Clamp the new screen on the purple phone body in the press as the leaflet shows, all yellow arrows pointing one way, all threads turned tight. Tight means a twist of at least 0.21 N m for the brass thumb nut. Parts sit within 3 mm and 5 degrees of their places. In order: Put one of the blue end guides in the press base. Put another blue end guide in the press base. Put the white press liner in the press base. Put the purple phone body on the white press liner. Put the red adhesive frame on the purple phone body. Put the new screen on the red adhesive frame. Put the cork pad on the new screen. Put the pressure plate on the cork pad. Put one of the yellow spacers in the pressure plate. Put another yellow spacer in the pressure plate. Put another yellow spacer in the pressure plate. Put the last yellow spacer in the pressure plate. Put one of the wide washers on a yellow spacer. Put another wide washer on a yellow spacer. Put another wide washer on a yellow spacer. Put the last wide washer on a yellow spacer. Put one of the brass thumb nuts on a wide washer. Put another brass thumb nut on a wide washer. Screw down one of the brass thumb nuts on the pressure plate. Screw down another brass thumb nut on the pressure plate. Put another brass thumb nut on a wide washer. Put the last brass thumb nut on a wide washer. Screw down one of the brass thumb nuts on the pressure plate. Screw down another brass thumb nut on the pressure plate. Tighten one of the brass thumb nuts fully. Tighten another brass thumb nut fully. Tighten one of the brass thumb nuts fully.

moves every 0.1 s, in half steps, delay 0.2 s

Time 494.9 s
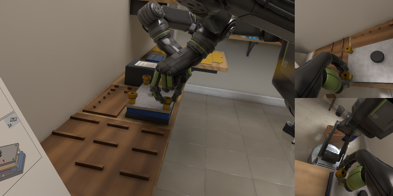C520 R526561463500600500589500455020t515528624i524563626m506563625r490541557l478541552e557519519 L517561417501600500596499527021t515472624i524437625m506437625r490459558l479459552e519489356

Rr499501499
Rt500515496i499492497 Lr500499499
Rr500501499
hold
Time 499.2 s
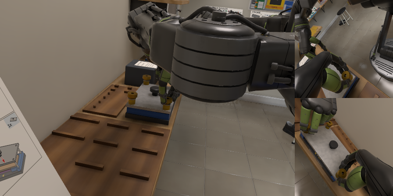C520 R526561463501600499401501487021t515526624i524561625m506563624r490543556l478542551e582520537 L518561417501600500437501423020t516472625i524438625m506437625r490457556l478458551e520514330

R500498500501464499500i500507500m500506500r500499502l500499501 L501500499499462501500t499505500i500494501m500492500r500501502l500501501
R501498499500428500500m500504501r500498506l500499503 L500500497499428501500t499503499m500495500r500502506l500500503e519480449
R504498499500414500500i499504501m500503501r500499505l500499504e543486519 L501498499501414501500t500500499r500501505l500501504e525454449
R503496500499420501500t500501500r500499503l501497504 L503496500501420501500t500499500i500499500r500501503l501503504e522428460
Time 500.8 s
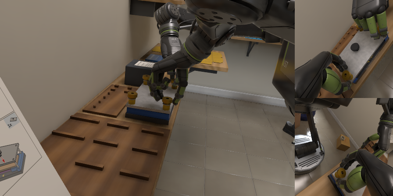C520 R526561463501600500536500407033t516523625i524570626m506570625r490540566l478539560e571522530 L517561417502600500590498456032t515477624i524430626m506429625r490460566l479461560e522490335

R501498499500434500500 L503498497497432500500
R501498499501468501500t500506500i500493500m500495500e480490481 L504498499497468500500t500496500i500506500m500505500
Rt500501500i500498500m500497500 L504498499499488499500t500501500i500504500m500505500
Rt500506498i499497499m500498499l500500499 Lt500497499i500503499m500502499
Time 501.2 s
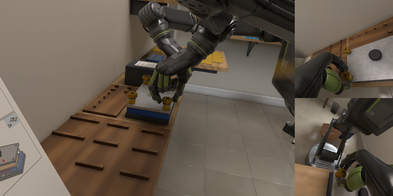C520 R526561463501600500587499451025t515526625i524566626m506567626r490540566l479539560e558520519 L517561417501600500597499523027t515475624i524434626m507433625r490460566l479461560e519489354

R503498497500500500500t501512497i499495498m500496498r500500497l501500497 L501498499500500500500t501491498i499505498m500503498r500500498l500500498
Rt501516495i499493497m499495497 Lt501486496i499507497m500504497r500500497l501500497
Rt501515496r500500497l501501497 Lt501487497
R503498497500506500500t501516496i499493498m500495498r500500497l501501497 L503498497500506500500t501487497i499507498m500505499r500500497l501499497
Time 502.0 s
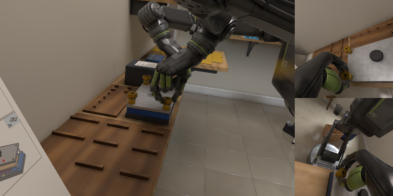C520 R526561464501600500586500449020t514528624i524563625m506563624r490540561l479540555e558519520 L517561417501600499598499522020t515472624i524437625m507437625r490460561l479460555e519489355

R500498497500610500500r500501498l500501498 L501500499503612500500t502487497r500499497l500499498e524512386
R500498497500602500500 L501500499503604500500
R500498497500590500500 L503498497503590500500e527500432
R499498499500582500500r500501499l500501499 L503500497501582499500r499499499l500499498
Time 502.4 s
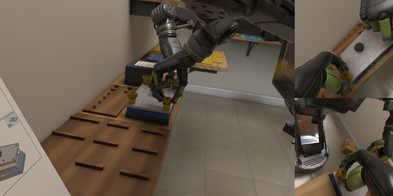C520 R526561464501600501531501405020t514528624i524563625m506563624r490540558l479540553e572518531 L517561418502600499588498452020t515473624i524437625m507438625r490460558l479460553e522490334

R499498499500574500500 L503500500500574500500
R500498497500568500500 L503500500501568499500
R499498499501564501500t503515496r499501499 L501498499503564500500t501488497r500499499
R499498499501566501500 L503498500503566500500e493550487
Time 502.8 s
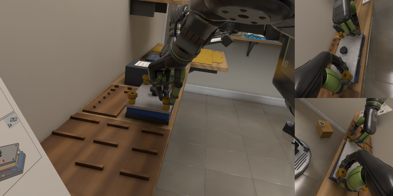C520 R526561464502600500470501405020t514528624i524563625m506563624r490541557l478541551e584516538 L518561418501600498543498410020t515472624i524437625m507437625r490458557l478458551e526490323

R499498499500568500500 L503498500500570500500e483584497
R499498499500570500500 L504498499501572499500e482596505
R499498499503576500500e486522495 L504498499501576499500e481590526
R499498499503588500500 L503500497500588500500
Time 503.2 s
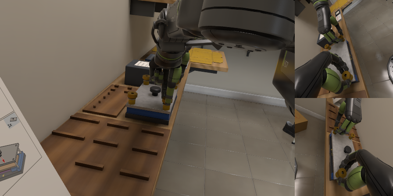C520 R526561463502600500428501430020t514527624i524563625m506563624r490542556l478542551e589515540 L518561418501600499495499400020t515473624i524437625m506438625r490458556l478458551e525500322

R497498500503584500500t502510498i499496499m500498499 L504498499500586500500t500492498i499504499m500502499
R497498500501556501500t501502500i500499500m500499500 L504498499500556500500t500499500i500501500m500501500
R499498499501524501500t501499500i500502500m500502500 L504498499500522500500t500502500i500498500m500498500
R500498500503502500500t501497499i500505500m500504500 L503498497500500500500t500503500i500496500m500496500
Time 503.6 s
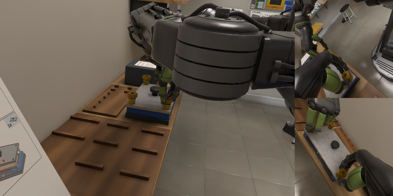C520 R526561463502600499402501482021t514527625i524562625m506563624r490542556l478542551e583518537 L518561418501600499439500421020t515473624i524437625m506438625r490458556l478458551e520514330

R500498500503478500500t502497499i500507500m500506500r500499501l500499501 L501500499500478500500t500504500i500495500m500495500
R500498500501442499500i500506500r500499502 L500500497499442501500
R501498499500416500500t501499500m500504501r500499506l501498505 L500498497499416501500t500501500i500497500m500496500r500501502l500501501
R501498499499416501500t500501500l501499504 L501496499501416501500t500499500i500498500r500501504l500501503e523440453
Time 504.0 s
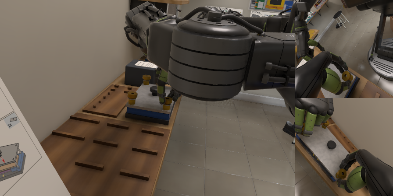C520 R526561463501600499401501485029t514523624i524566625m506566624r490542556l478541551e582518537 L518561418501600499437500422028t515476624i524434625m506434625r490458556l478458551e520514331

R501498499499424501500l501498504 L500498500501424501500l501502506e521406473
R501498499499428501500r500500502l500499504 L499498499500428500500i500499500r500501506
R501498499497430500500r500500502 L501498499500430500500l500501502e513442498
R501498499499432501500r500500502 L501496499500434500500r500501505l500500502e507450507
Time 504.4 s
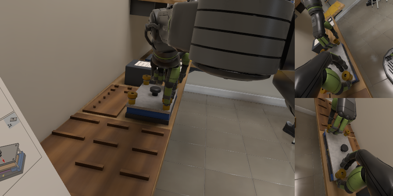C520 R526561463501600500431501428032t515523624i524570625m506570625r490541562l479539556e589518539 L518561418501600499498499400032t515477624i524430625m506430625r490459560l478460555e525499321

R503498500500434500500r500500502e472496489 L501498499500436500500r500500502
R504498499500432500500r500500502 L501500499500430500500r500500502l501501502
R501496499499424501500 L501498499500422500500l500500502
R501498499500416500500 L500496500500416500500l500500502
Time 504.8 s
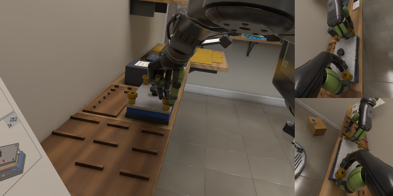C520 R526561463501600500468500405032t515523624i524570625m506570625r490540565l478539559e585518538 L518561418501600499540499408032t515477624i524430625m506430625r490460565l478461557e526492322

R501498499500404500500e429504456 L500496500499404501500e473488580
R504500499499392501500 L500498500499392501500
R504498499499390501500 L501498499499388501500e476486614
R504498499500394500500t500502500i500499500m500498500 L503498497499394501500t500498500i500503500m500501501
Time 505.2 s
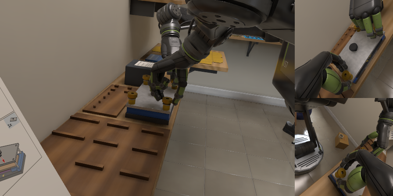C520 R526561463501600500530500405032t515523624i524570625m506570625r490540566l478539559e572520531 L518561417502600499587498450032t515477624i524430625m506430625r490460566l478461560e522491333

R501498499501424501500t500504500i500491500m500495500e448488453 L503496497499422501500t500495500i500505500m500504501
R501498499501460501500i500496500 L504498499497458500500i500505500
R503498500503484500500t500504500i500496500m500495500 L503498497499484499500t499500500i500505500m500506500
Rt500499500i500501500m500498500 Lt500498499i500501499m500502499
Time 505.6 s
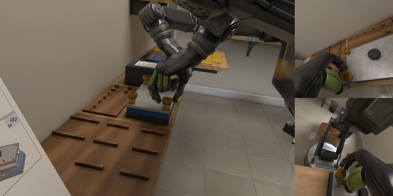C520 R526561463500600499586499449028t515525624i524568625m506568625r490540566l478539559e558520520 L517561417501600500598499520028t515475624i524432626m506431626r490460566l478461560e518490354

Rt501504499i500498500m500499499r500500499 L501500499t501494498i500502499m500502498r500500499l501500499
Rt501508498i499496499m500498498r500500497l501501498 Lt501489498i499503499m500503498r500500497l501500497
Rt501506499i499497499m500499499 Lt501493499i500501500m500501500
Rm500499500r500500497l501501497 Lt501493499i500502500m500502500r500500497l501500497
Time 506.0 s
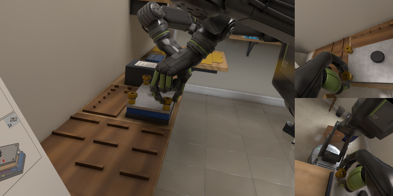C520 R526561463501600500589500455024t515526624i524565625m506564625r490540566l478539559e557519519 L517561417501600500596499527023t515474624i524436625m506436625r490460566l478461560e518491355

Rt501507499i500497500m500498500r500500497 Lt501492498i500503499r500500497l501500498
Rt501508498i500496499l500500498 Lt501490498i499504499m500503499l501500498
Rt501509498m500497499r500500497l500500498 Lr500500497l500500498
Rt501510498i499494499m500496499l500500498 Lt502489497i499504499m499504498l500500498
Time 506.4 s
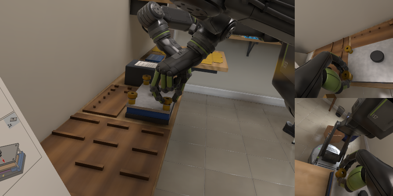C520 R526561463501600500589500455022t515527624i523564625m506563624r490541562l479540556e557519519 L517561417501600500596499527021t515473624i524436625m507436625r490460562l479461556e518491356

Rr500501497l500501498 Lt502487496i499505498r500499497l500500498
Rt502510498r500501497l500501498 Ll500499498
Rt502511498l500501498 Lt502487497
Rt502511497r500501498 Lr499499498l500499499
Rl500501499 Ll500499499
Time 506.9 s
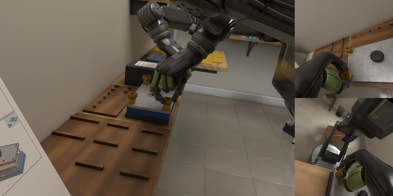C520 R526561463501600500589500455020t514527624i524563626m506562625r490541558l478541553e557519519 L517561417501600500596499527020t514472624i523437625m506437624r490459558l479460553e518491356

Rt502512497i499494498r500501499
Rm500496498r500501499 Lr500498499l500499499
hold
hold
Rt502513497
hold
Ri499493498
Rm500495499
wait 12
Rt503514497m499495498
hold
hold
hold
R501498499500506500500
R501498499500516500500 L500498497499498501500
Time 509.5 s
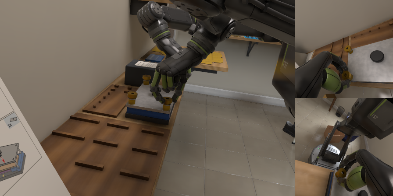C520 R526561463501600501589500455020t514528624i524563625m505562625r490543556l478542551e557519519 L517561417501600500596499527020t514472624i523437624m506437624r490457556l478458551e518491356

R501498499500540500500e520494522
R500498497501564501500 Lt501487496
R501498499501578501500
R500498497500584500500
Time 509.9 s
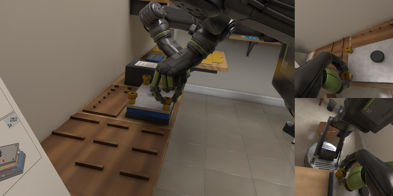C520 R526561463501600501578500437020t514528624i524563625m505562625r490543556l478542551e559518521 L517561417501600499596499528020t514472624i523437624m506437624r490457556l478458551e518491356

R500498497500586500500e562494546
R500498497500586500500
R500500497500582500500 L500498497500506500500
R500498497500574500500 L500498497500518500500
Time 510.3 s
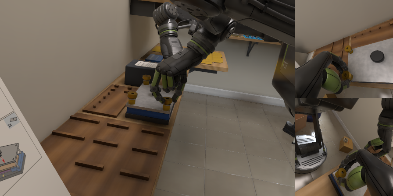C520 R526561463501600501526501403020t514528624i524563625m505562625r490543556l478542551e571518531 L517561417501600499596499528020t514472624i523437624m506437624r490457556l478458551e518491356

R500498497500550500500 L499498499501550499500e505492457
R500498497500524500500 L499498499501584499500
L499498499503606500500e517504394
L500498500503612500500
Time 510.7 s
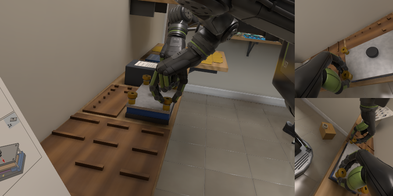C520 R526561463501600500481500402020t514528624i524563625m505562625r490543556l478542551e582517537 L517561417502600499600498502020t514472624i523437624m506437624r490457556l478458551e519490351

L500498500503602500500
L501498499503592500500e529500430
L503498500503584500500e526482453
L503498500501574499500
